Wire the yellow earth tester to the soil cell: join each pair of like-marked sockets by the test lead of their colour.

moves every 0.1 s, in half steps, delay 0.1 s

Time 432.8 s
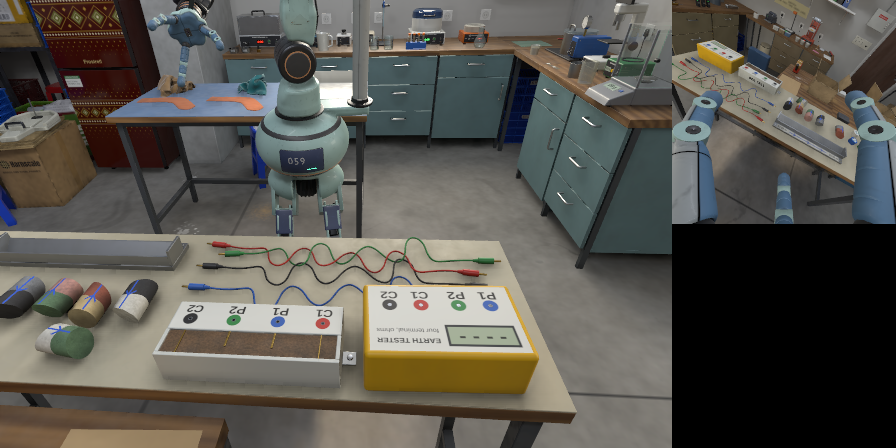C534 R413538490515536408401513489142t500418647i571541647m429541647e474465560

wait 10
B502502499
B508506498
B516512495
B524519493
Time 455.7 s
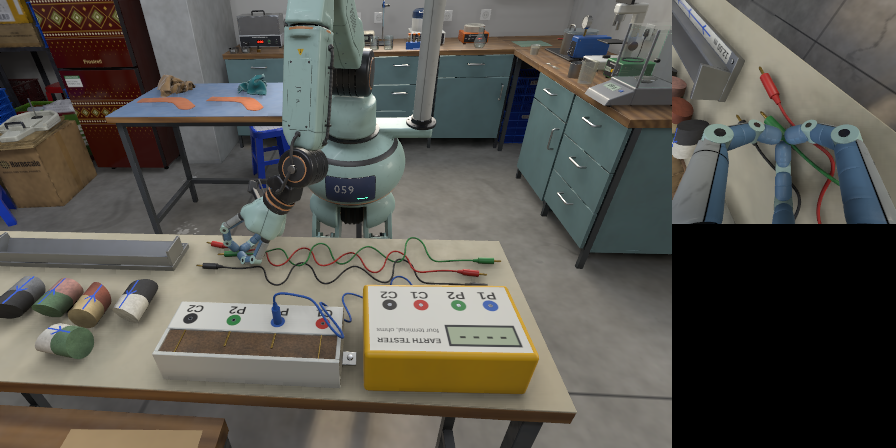C534 R447626413439579498579561503007t500488632i509505633m489505633e494497449

hold
hold
R500504500t500502500
hold
hold
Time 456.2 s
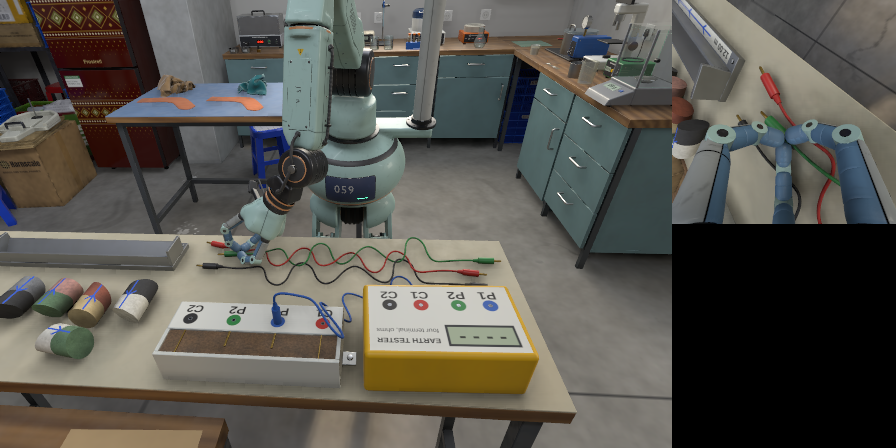C534 R447626413439579498579561503003t500492630i509504633m490504633e494497449

hold
R498498501
R498492501
R500484500t500500501m504499498
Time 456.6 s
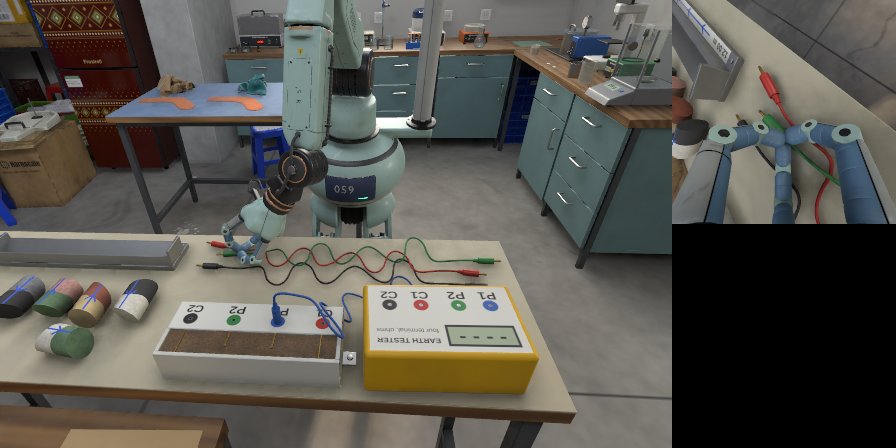C534 R447626413439579498579561503003t500493630i509504633m491504632e494497449

R500476500t500499501i496499498
R500472500
R500470500
R500470500
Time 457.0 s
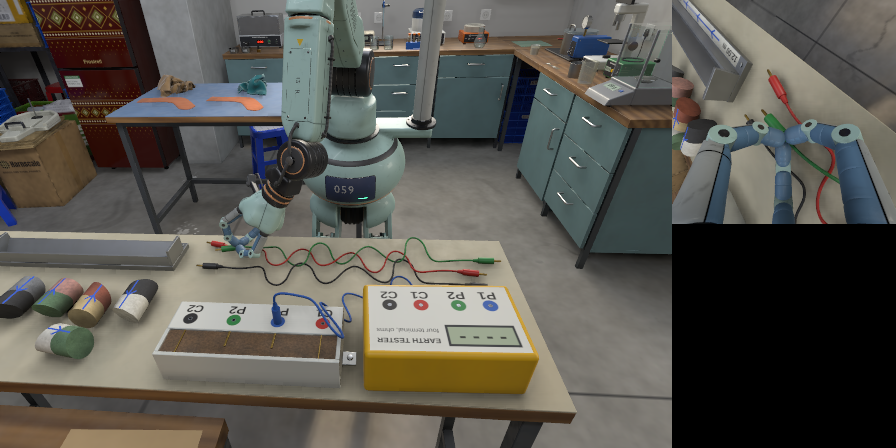C534 R447621413439579498579561503003t500492631i509504633m491504633e494494452

R500476500
hold
R500498500
hold
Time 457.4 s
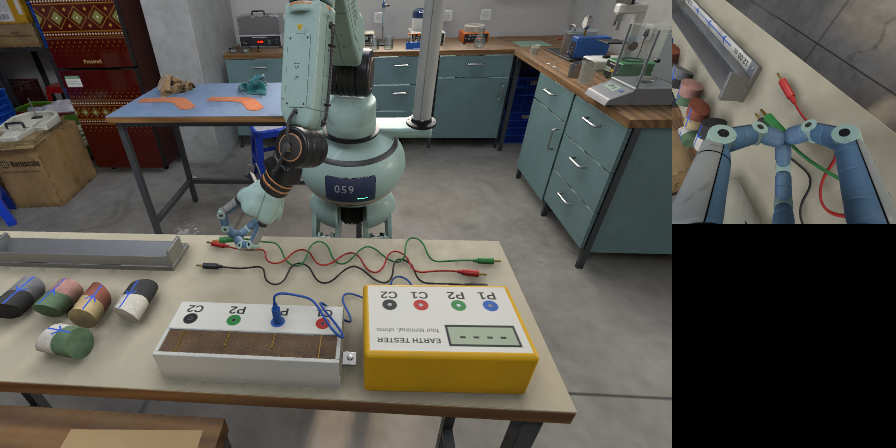C534 R447616413439579498579561503003t500492631i509504633m491504633e495491455

hold
R505490497500504500500
R510476493501510497500
R517460486502524489500
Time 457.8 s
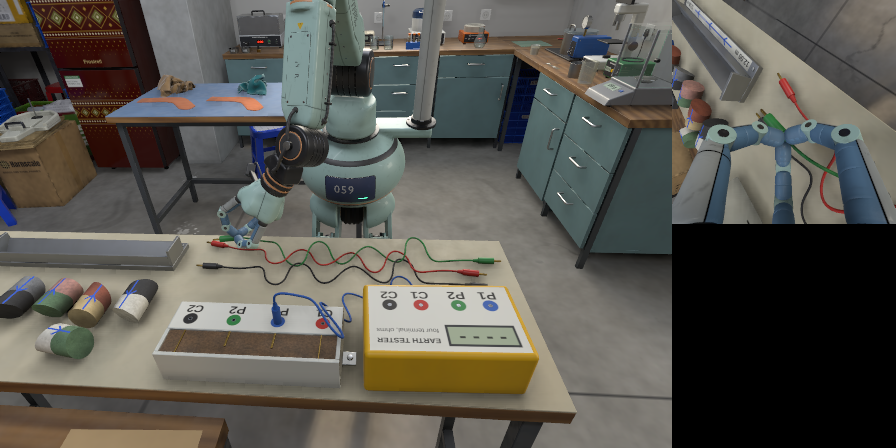C534 R447615412439579499579561501003t500492631i509504633m491504633e495491455

R523448480505540478500
R527442468503550467500t500501500
R525442458499554458500i496499497
R518448448493550452500m505498497
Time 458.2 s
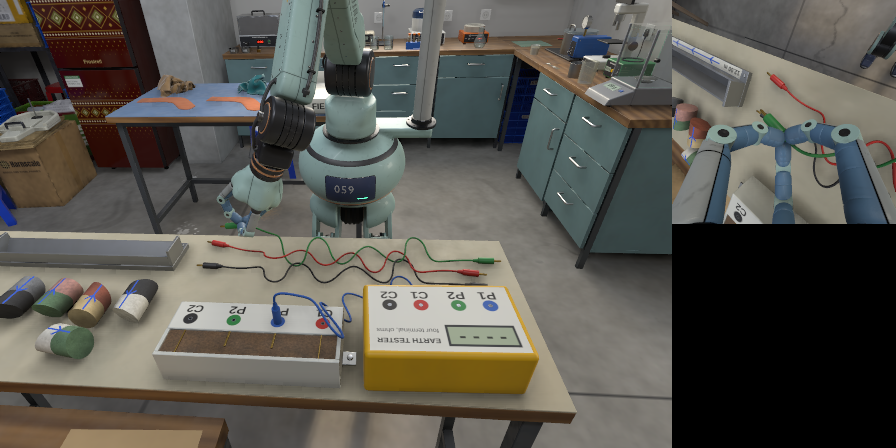C534 R453603407457589517586546477003t500492631i509504633m491504633e495488458

R512454435488548448500i495498497
R506464432481542448500
R503470427471540448500
R501476428463536450500
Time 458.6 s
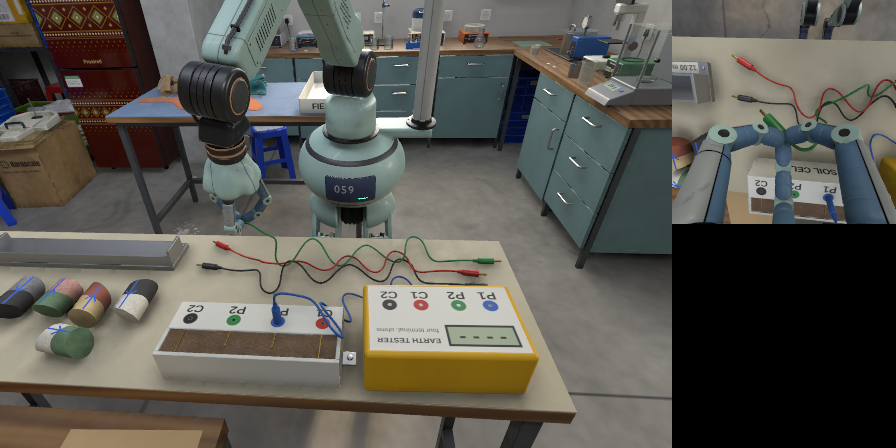C534 R457594393499599514583509445003t500492631i509504633m491504633e487492456

R500480426460534452500
R501488428453530457500
R500494426448528460500
R500502426445528467500
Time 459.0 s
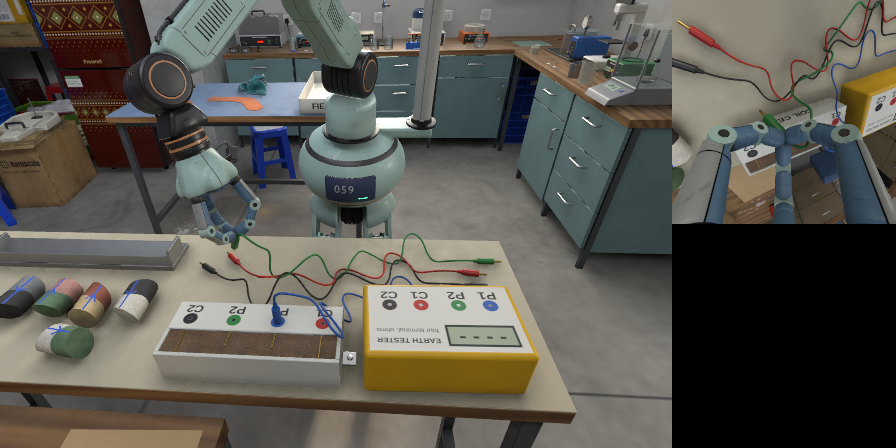C534 R459590376533592480564463432003t500492631i509504633m491504633e478495457

R500510426447528473500
R499520436455522482500
R498528446468516487500
R501532461481510493500
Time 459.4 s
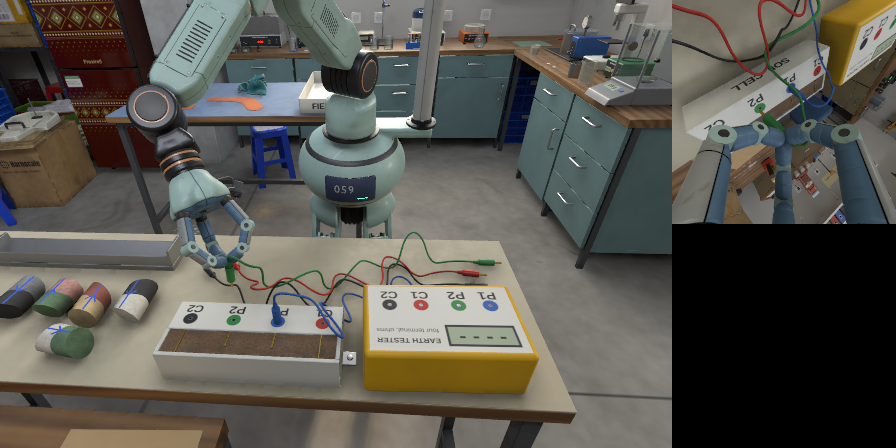C534 R460592359542570442541429443003t500492631i509504633m491504633e473500455

R501532476
R500522488
R499512496
hold
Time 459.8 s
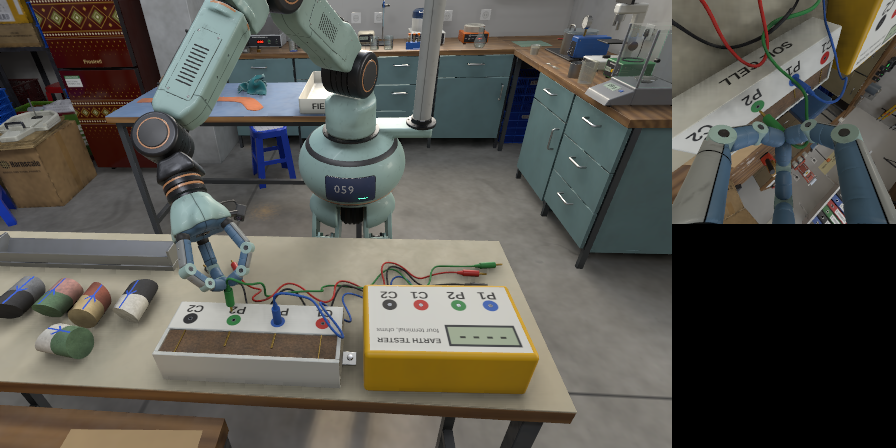C534 R460597355542568440540427445002t500492631i509504633m491504633e472503453

R500502500
hold
hold
hold
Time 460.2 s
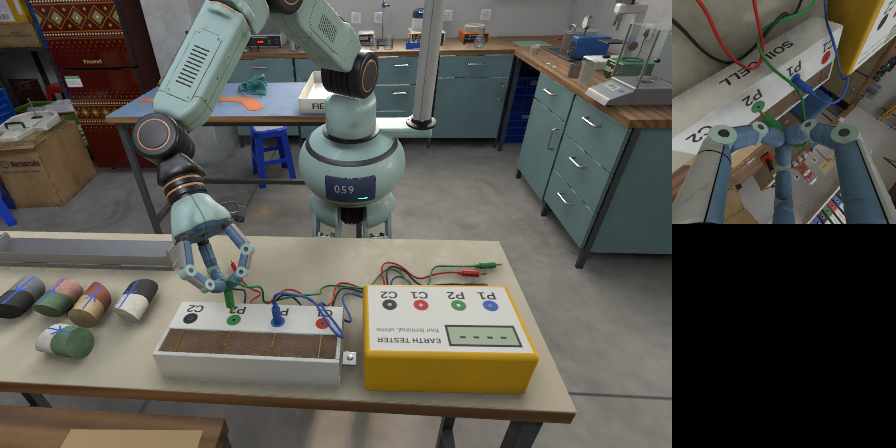C534 R460597355541568440540427445002t500492631i509504633m491504633e471504452

hold
hold
R499506498503500493500
R499510498504500488500
R498512497
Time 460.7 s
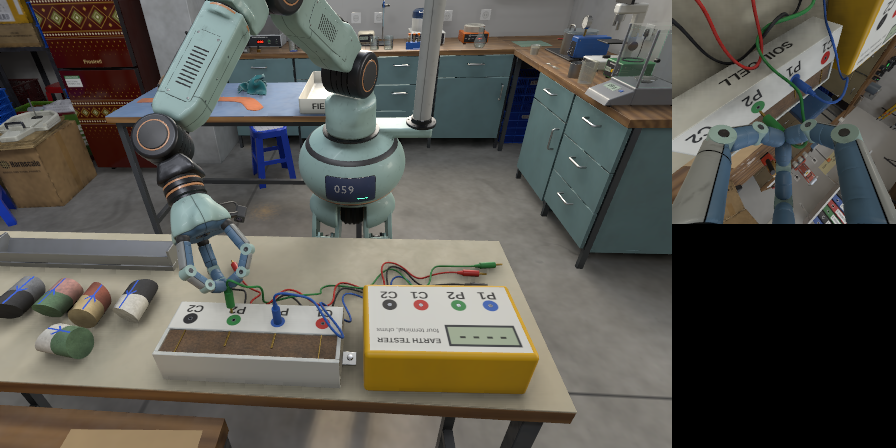C534 R460597355543568440538427444002t500492631i509504633m491504633e471504452

R498506494501500497500
R501506494
R501506494
R499506496
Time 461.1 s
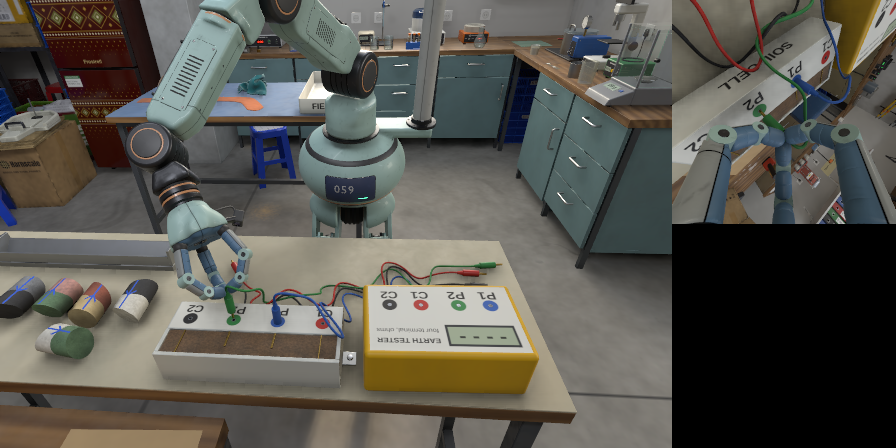C534 R460599354545567441536426443002t500492631i509504633m491504633e470507450

R501508497
Ri496500497m503499498
hold
hold
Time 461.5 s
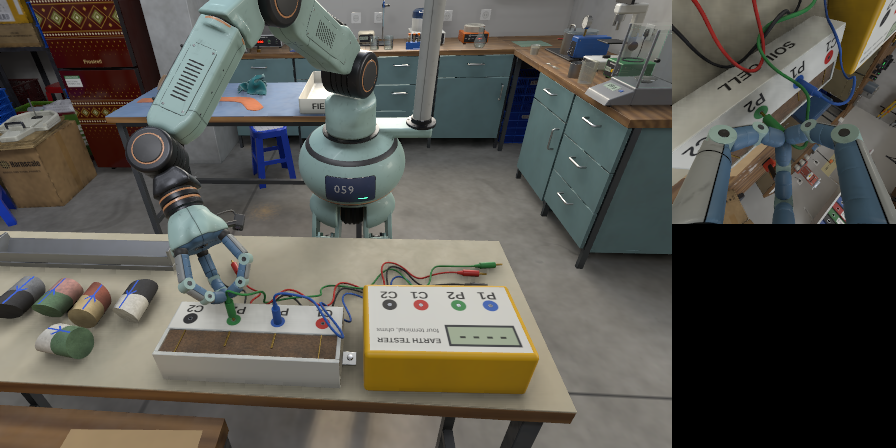C534 R460601353545567441536426443003t500492631i509504633m491504633e469508450

R499506503
R499512503i495499497
R499516503m504498497
R500518500i496498497
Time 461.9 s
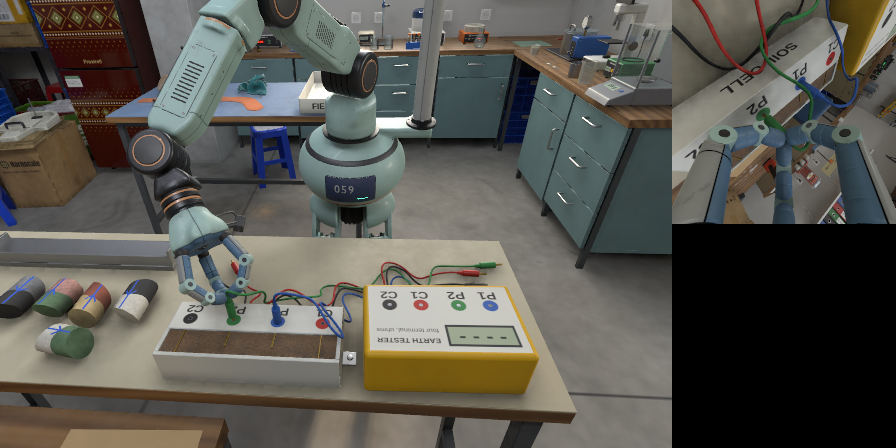C534 R460602354545567441535426443003t500493631i509505633m491505633e469509450

R500518500t500501500i495497497m505497497
R500518500m506497496
R502520499
R502522499
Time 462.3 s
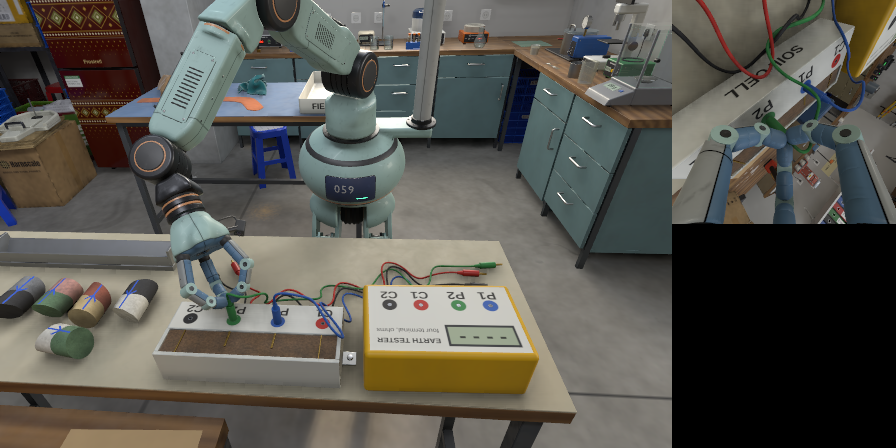C534 R460604354545567441536426443003t500494630i509506633m491506633e469510449

hold
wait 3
R502510499
R502506499
R502502499
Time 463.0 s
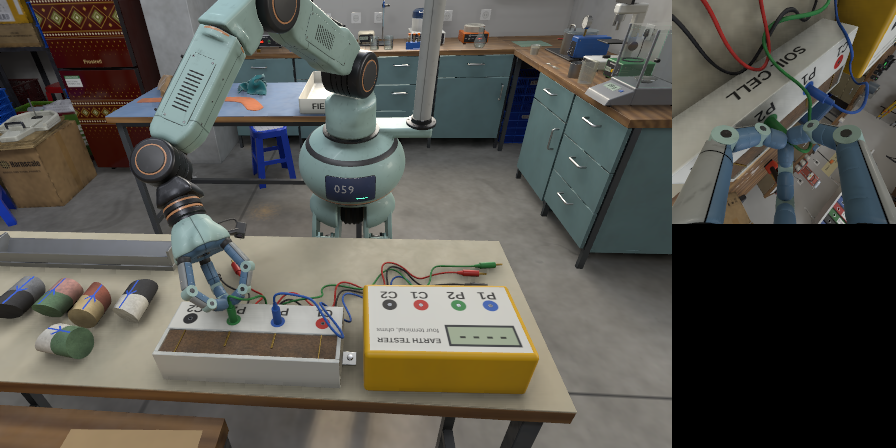C534 R460605354545567441535426443003t500495630i510506633m491507633e468511449

R502498499i494496496
R502496499
R500496500
Rt500497501i497499497m503498497
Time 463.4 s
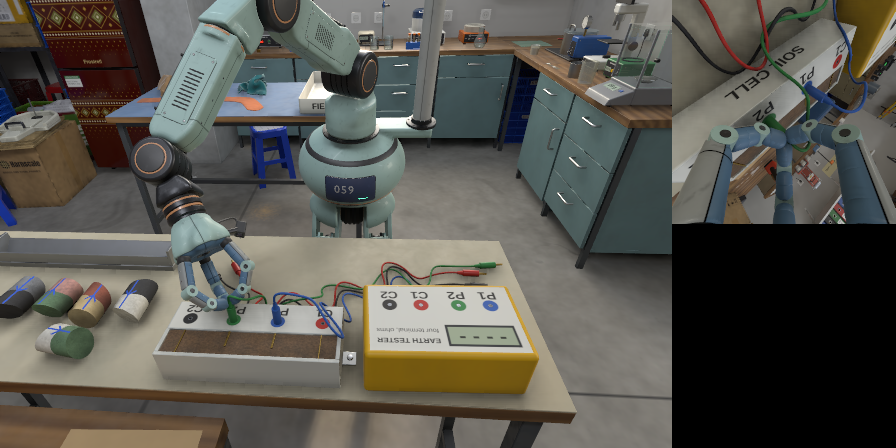C534 R460605354545567441536426443002t500494630i509505633m491505633e469510449

Rt500491502i503503499m497502499
Rt500488502i507505499m493504499
Rt500489502i508506500m492505500
Ri505503501m495503501
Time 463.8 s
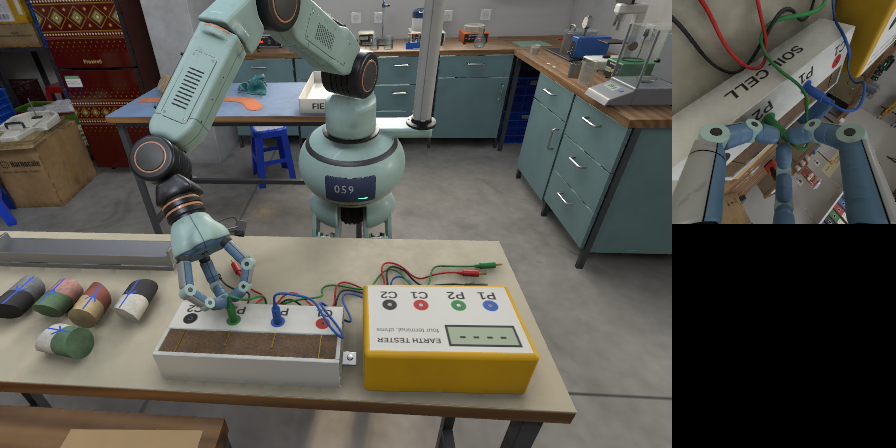C534 R460604354545567441536426443015t500484632i513507632m487507632e469510449

Rt500498500
Ri501500500
R501498502
R497492507
R490484514
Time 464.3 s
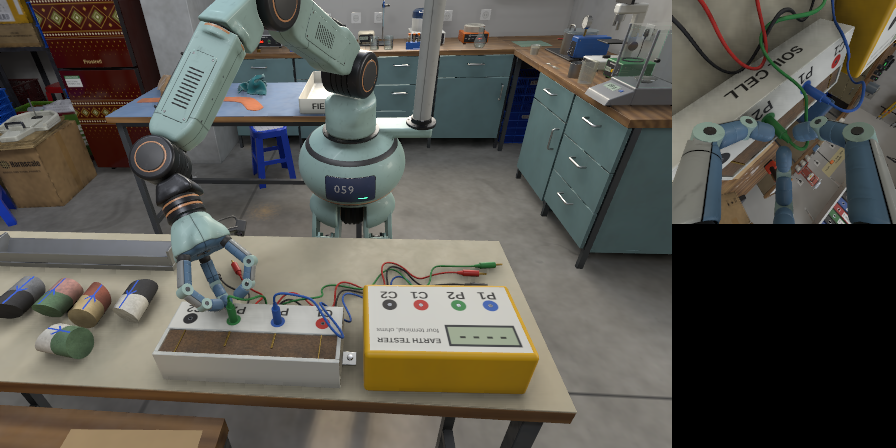C534 R460604354545567441536426443023t500480632i517509633m483509633e469510449

R481474526504500502500
R477462539512500507500
R482454550524500515500
R489456557540500524500
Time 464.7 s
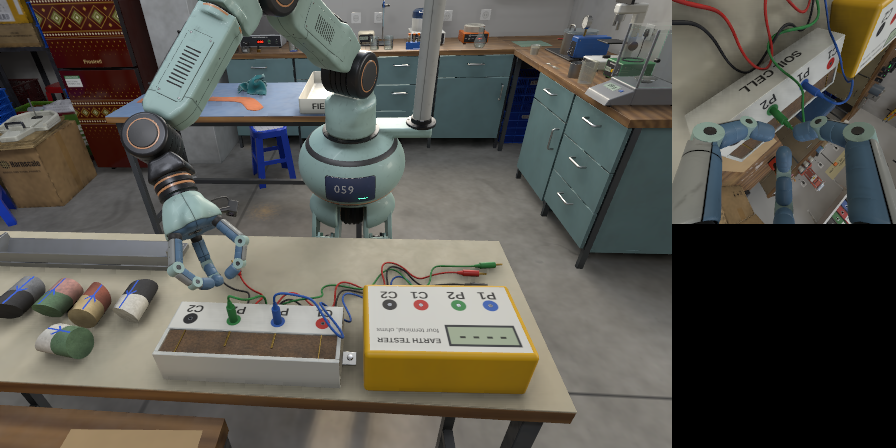C534 R455597361542572445538431439023t500480632i517509633m483509633e469504453

R497460562548500531500
R500466562552500536500
R504478564554502536500
R505496566554502536500t500501500i499500500m501500500
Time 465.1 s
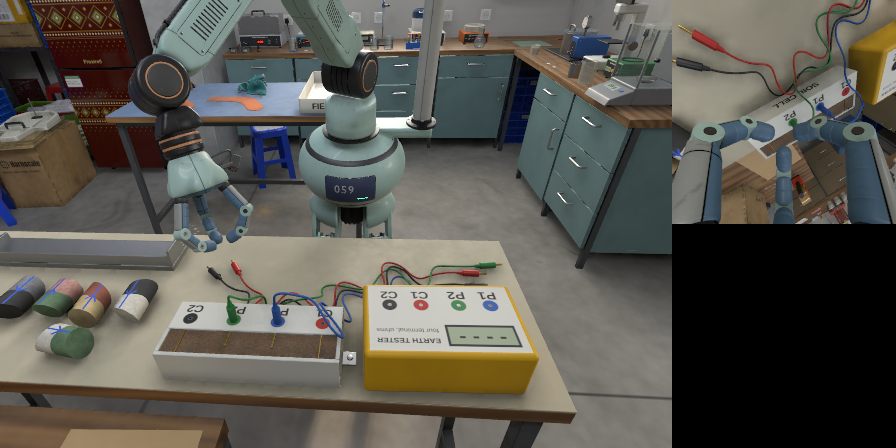C534 R454590375522594474550466421023t500480632i517509633m483509633e477493459

R505528552554502536500t500502499i497499498m503498498
R504556531554502536500t500503500i497499500m502499500
R502572518557500537500t500502500i498499499m503499499
R500576512554500536500i499499501m500500501
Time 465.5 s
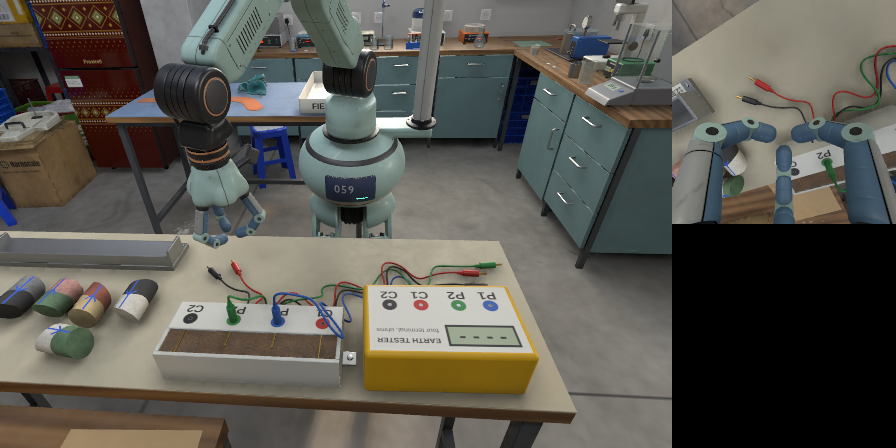C534 R454597386496599512552513415018t500482632i515509632m485508632e484496454

R499570510552502536500t500501499i498499499m502499499
R498564508547502532500t500499500i501500500m499500500
R497552507537500524500t500500501i500500501
R497538507524500515500m499500501
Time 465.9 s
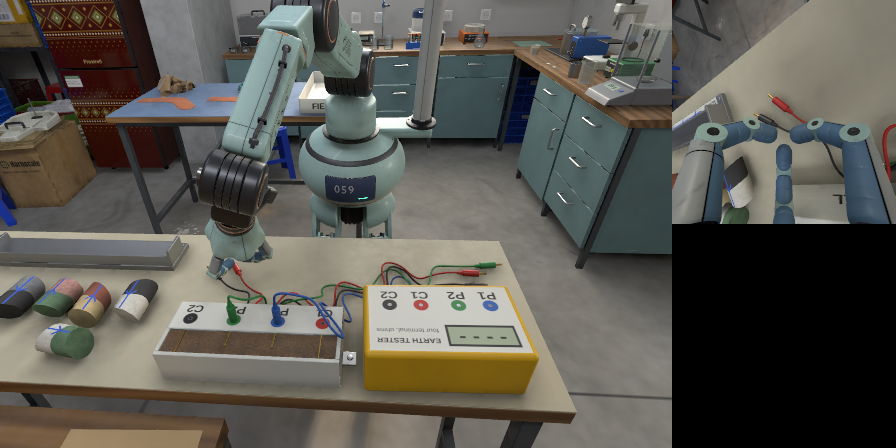C534 R453612389474584547543554427017t500483632i514508632m486508632e488518437

R499524506513500508500
R499512503
hold
hold
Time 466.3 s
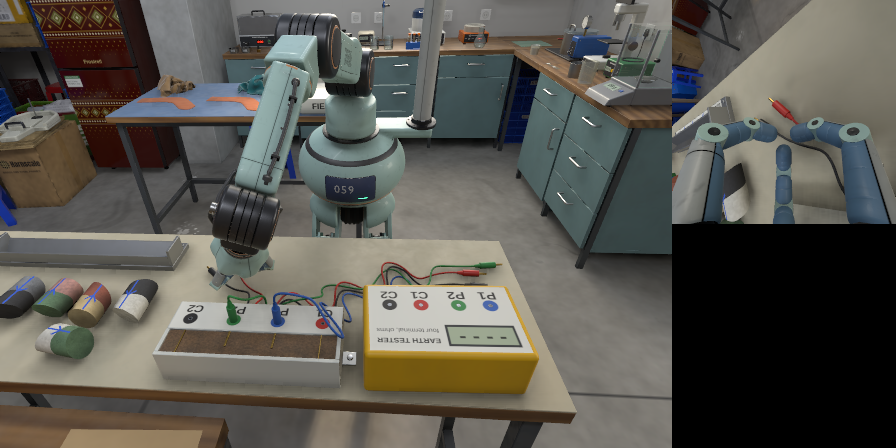C534 R453616390469579554540562432017t500483633i514508633m485508633e489528433

hold
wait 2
R499506506
R498514511500498500500
R496522519
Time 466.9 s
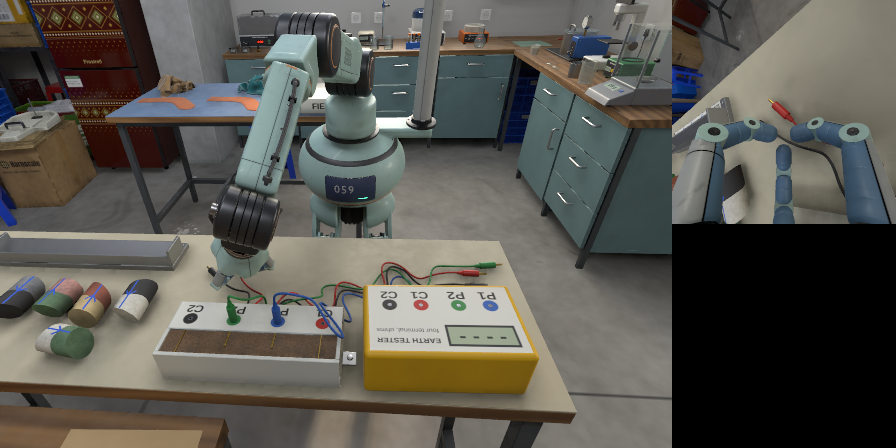C534 R452617391469579553540562432017t500483633i514508633m485508633e488528433

R495528525500498500500
R492530524
R493530519500498500500
R496524512
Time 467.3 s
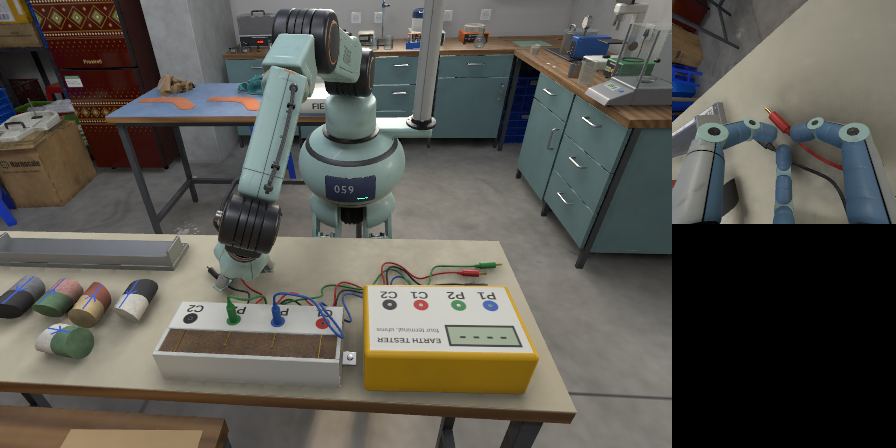C534 R451623396468579553541562433017t500483633i514508633m485508633e488526433

R497514507
hold
R499504503m500501500
hold
Rt500505500i495497500m504499501
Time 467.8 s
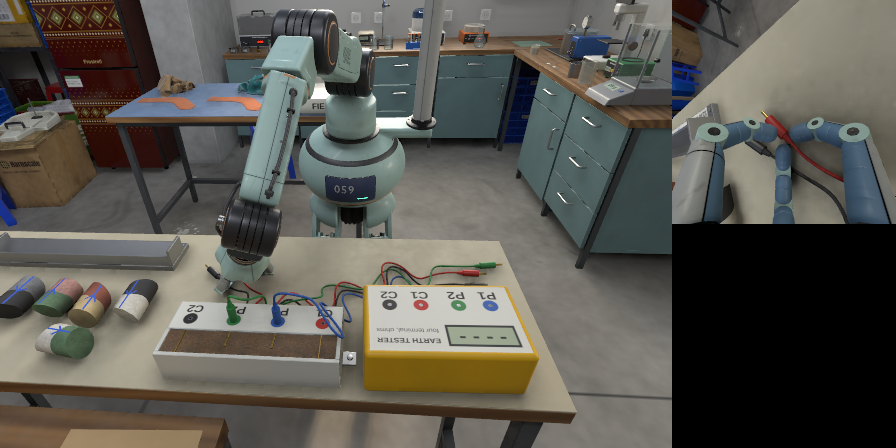C534 R450625397468579552541562433017t500483633i514508633m486507632e487526433

Rm504499501
R499504503t500505500i495497500m504498501
Rt500505500i495497500m505498500
Rt500505500i495497500m505498500
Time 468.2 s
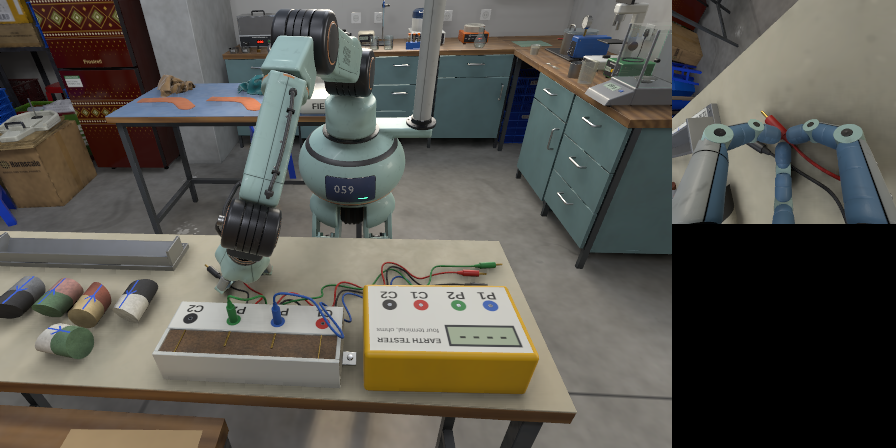C534 R450625397468579552541562433008t500488633i510505633m489505633e487526433

Rt500502499i497499498m503500498
Rt500505497i493496495m507497496
Rm507497495
hold
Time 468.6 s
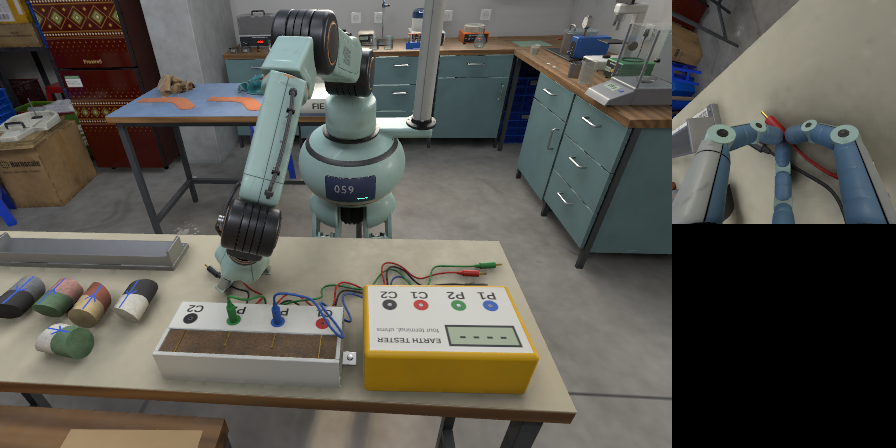C534 R450625397468579552541562433005t500490633i509505634m489505634e487526433

hold
R498504501
hold
R501504502
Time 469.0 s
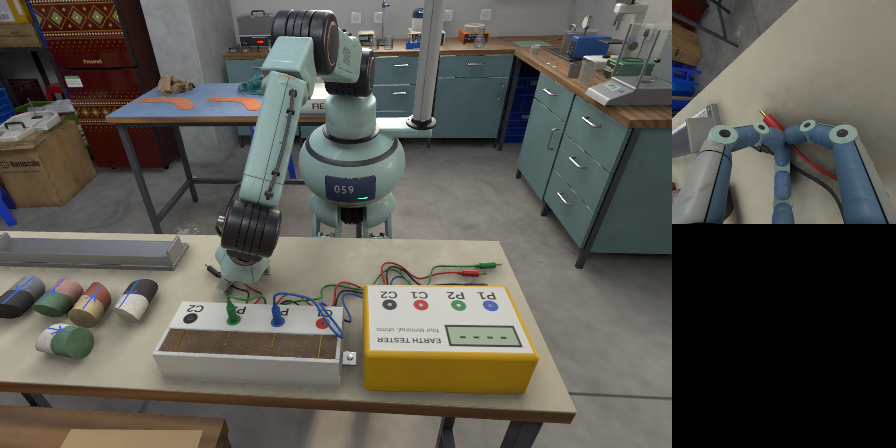C534 R450626397468579552541562433002t500493631i508504634m490504633e487527433

hold
hold
R498498501
R498492501
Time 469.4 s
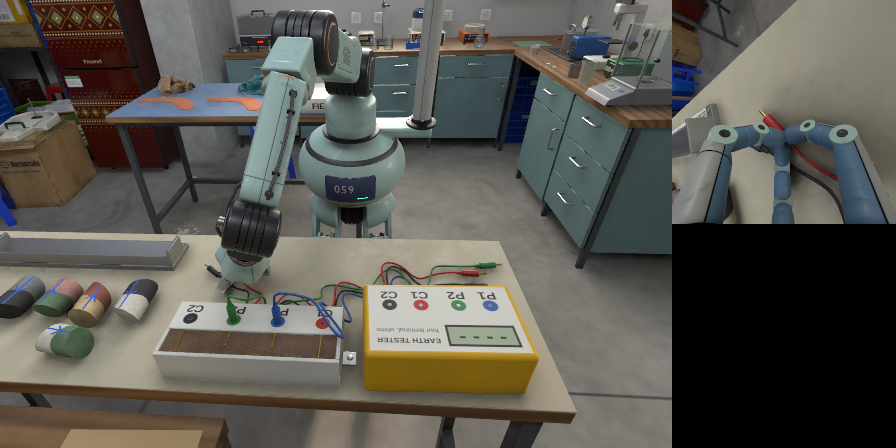C534 R450626397468579552541562433002t500493631i508504634m490504633e487526433

R499486503
R501478502
R502472499
R501468497
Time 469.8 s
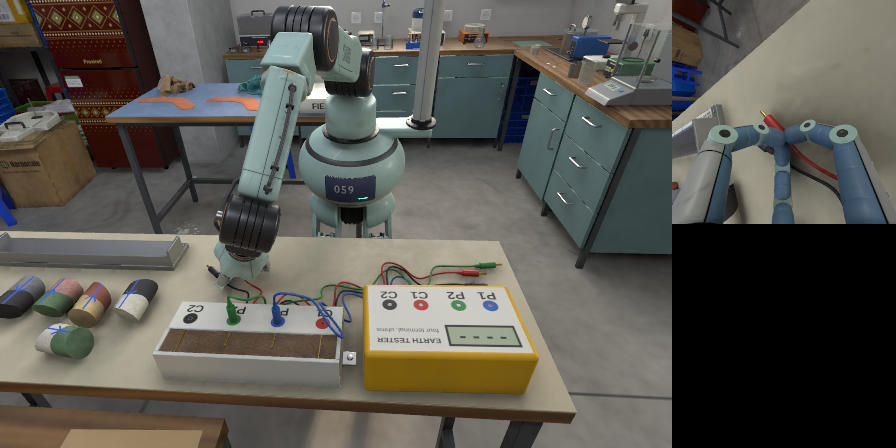C534 R450623397468579553541562433002t500493631i508504634m490504633e487525434

R500472500
R498476501
R500486500
hold
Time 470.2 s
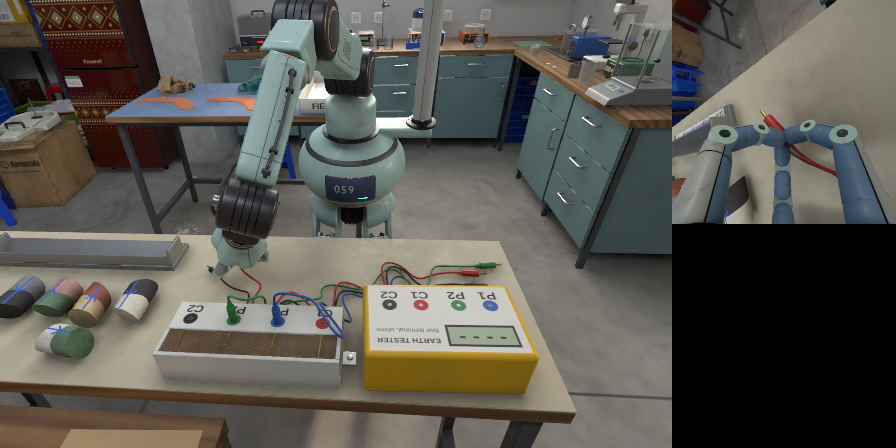C534 R450617397468579553541562433002t500493631i508504634m490504633e488521436

hold
hold
R506488494495500496500
R515472486487498492500
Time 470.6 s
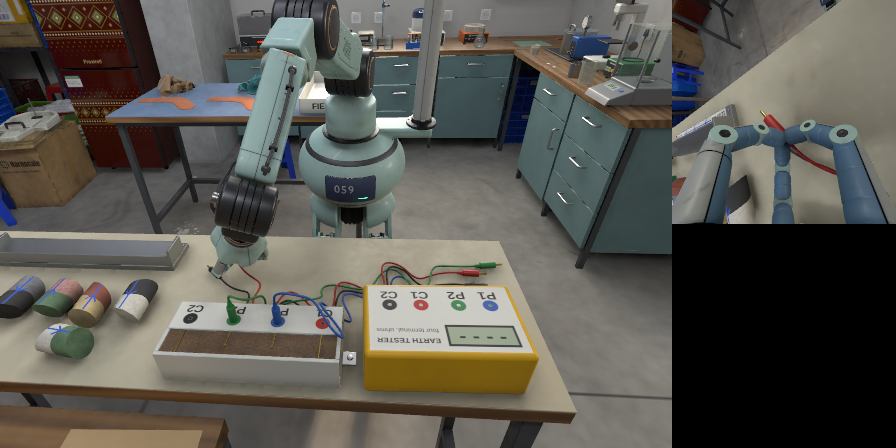C534 R451616397468579553541561433002t500493631i508504634m490504633e488521436

R525452476473496480500
R540436469460494468500
R555430464452492462500
R567436464448492460500
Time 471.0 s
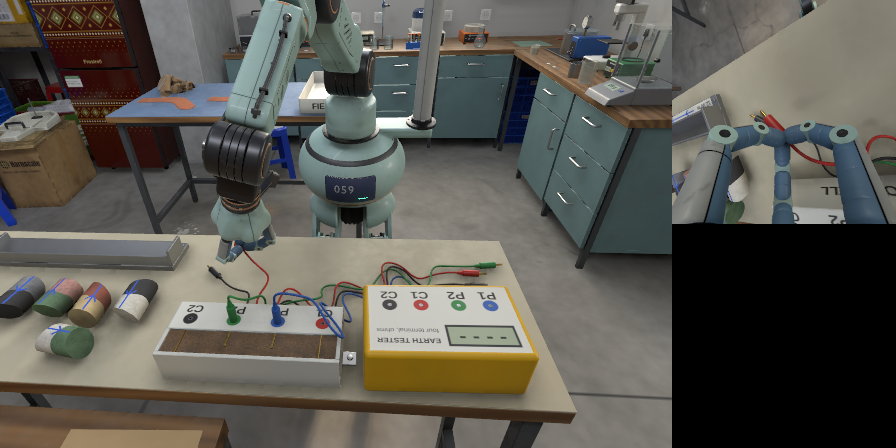C534 R458605391482593531553536423002t500493631i508504634m490504633e489507443

R579444463447492458500
R586456463448490457500
R589464457447490456500
R586472444446492457500
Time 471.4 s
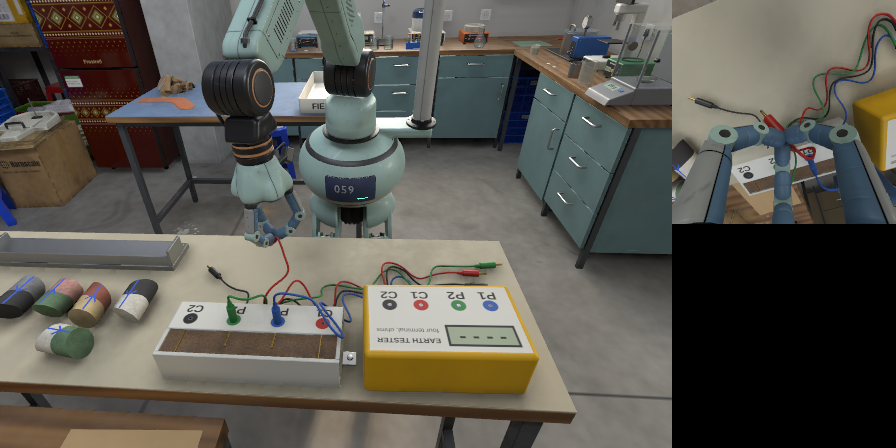C534 R479593380516598488562481424002t500493631i508504634m490504633e492488459

R566484429447492458500
R551496414446490457500
R533512412451492461500
R520522418457494466500
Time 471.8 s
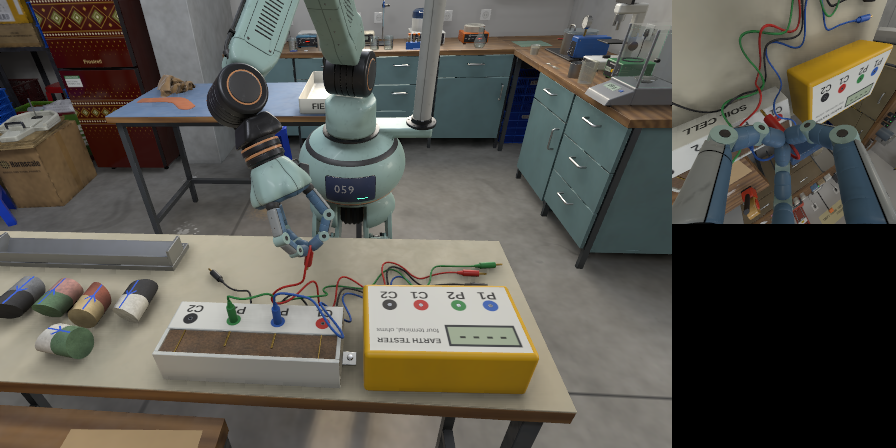C534 R491590365542582460556442440002t500493631i508504634m490504633e490489459

R513532439471496478500
R508536464485498488500
R506526480
R503516491
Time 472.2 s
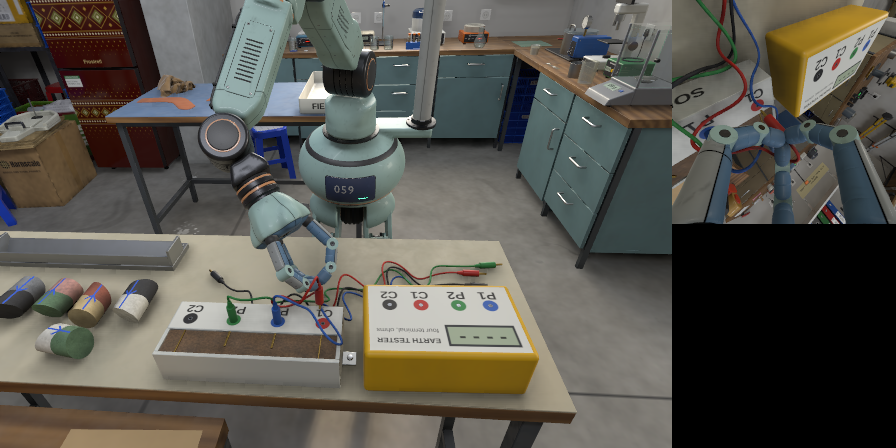C534 R494596354553567448548426453002t500493631i508504634m490504633e485499450

hold
hold
hold
R500500500498500501500
hold
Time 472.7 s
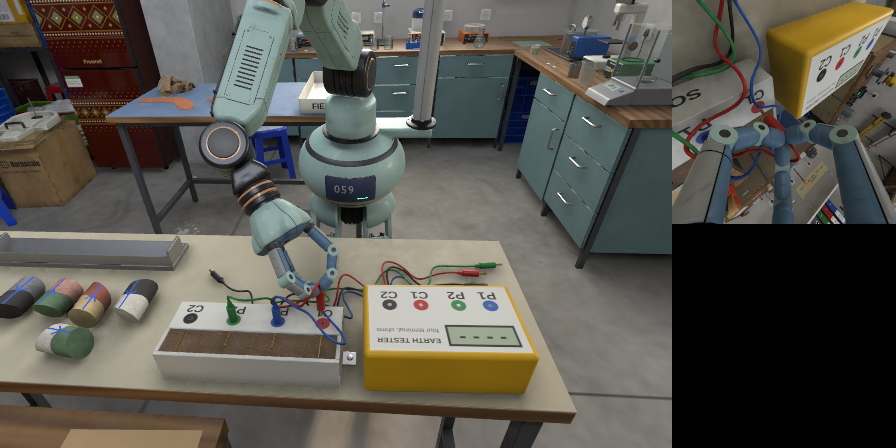C534 R494597353553567448548426453002t500493631i508504634m490504633e485501449

hold
hold
R499506498
R501512497498500501500
R501512494
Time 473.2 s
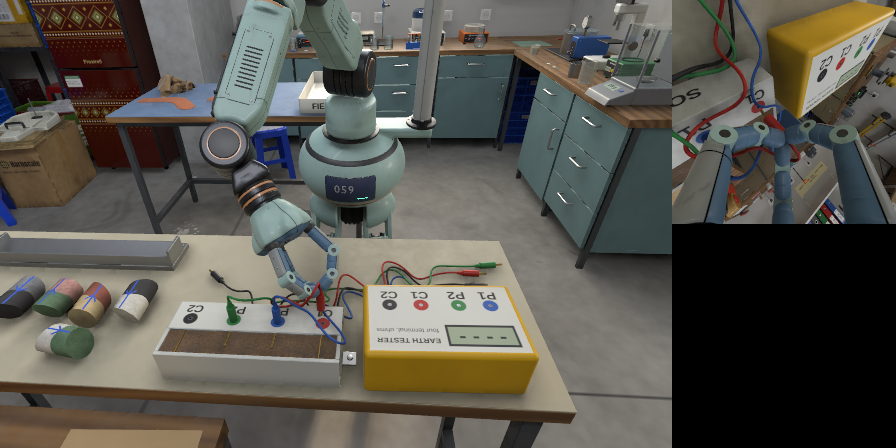C534 R494598353553567448548425454002t500493631i508504634m490504633e485501449

R501508494
R501506494
R501506494
R501508497
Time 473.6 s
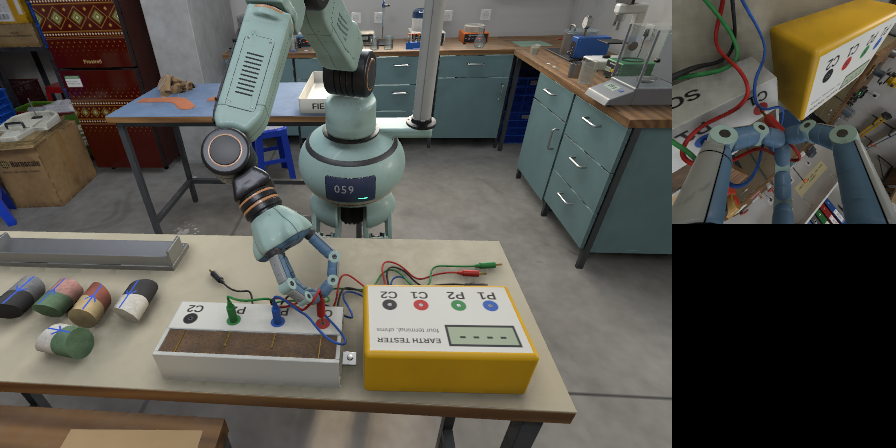C534 R495600351553566447548425454002t500493631i508504634m490504633e485503447

R500508500
R500506500
hold
hold
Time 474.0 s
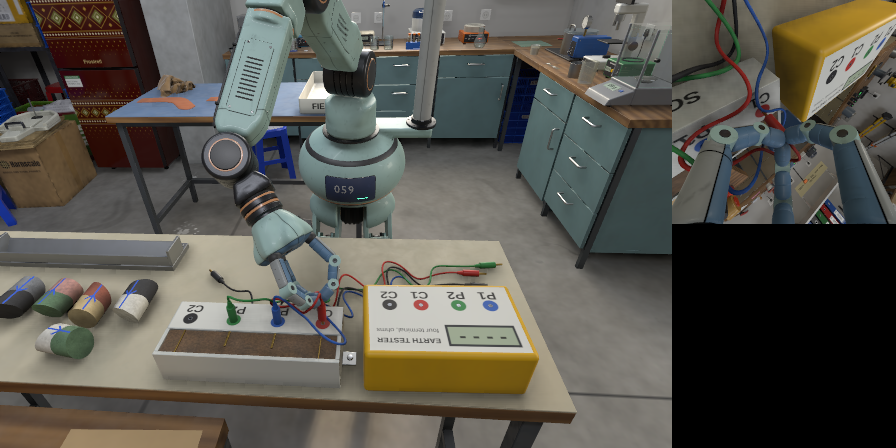C534 R495601351553566447548425454002t500493631i508504634m490504633e484504447

R501506502
R501510502
R503512501i493497495m507498496
R502514499
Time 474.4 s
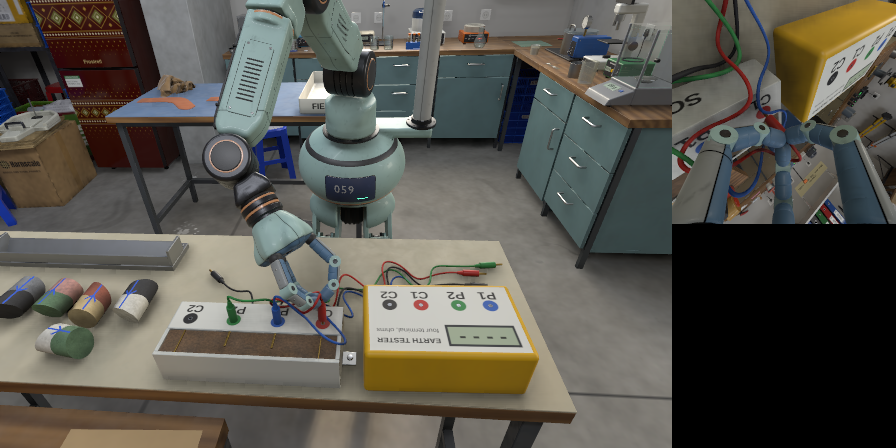C534 R495602351553566447548425454002t500494631i508505634m490505634e484504447

hold
hold
hold
hold
